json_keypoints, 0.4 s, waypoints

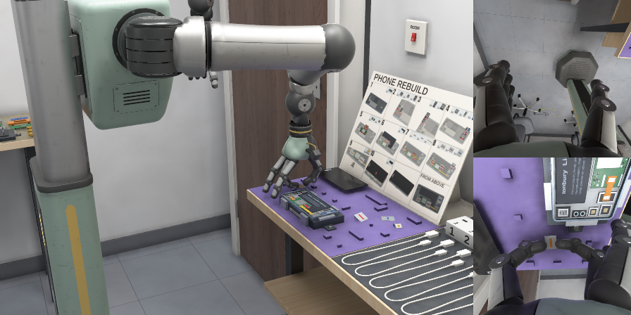R 484 -53 20, -1 0 -100, -100 -4 1, 12, tips 0 -17 129, 23 92 137, 0 12 131, -23 92 137. L 379 349 254, 0 0 -100, 0 -100 0, 126, tips 0 76 145, 23 -74 147, 0 -74 147, -23 -74 147. Base. Camera -225 -1324 632, 36 87 -34, 92 -40 -4
{"right": {"points": [484.8, -52.8, 139.9, 499.7, -52.6, 19.7, 467.8, -53.7, 20.0], "thumb": [0.0, -17.3, 128.8], "index": [23.0, 92.5, 136.6], "middle": [0.0, 12.3, 130.7], "ring": [-23.0, 92.3, 136.6]}, "left": {"points": [379.7, 349.4, 374.4, 379.5, 276.3, 254.4, 379.3, 422.4, 254.4], "thumb": [0.0, 75.7, 144.9], "index": [23.0, -74.0, 146.6], "middle": [0.0, -74.0, 146.6], "ring": [-23.0, -74.0, 146.6]}, "base": [0.0, 0.0, 0.000]}

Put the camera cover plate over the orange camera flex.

{"right": {"points": [455.1, -85.6, 159.8, 463.5, -84.8, 39.7, 443.5, -85.3, 39.9], "thumb": [0.0, -15.5, 127.8], "index": [23.0, 92.3, 136.6], "middle": [0.0, 10.2, 129.5], "ring": [-23.0, 92.4, 136.5]}, "left": {"points": [379.6, 349.3, 374.4, 379.4, 276.3, 254.3, 379.3, 422.4, 254.5]}, "base": [0.0, 0.1, 0.000]}
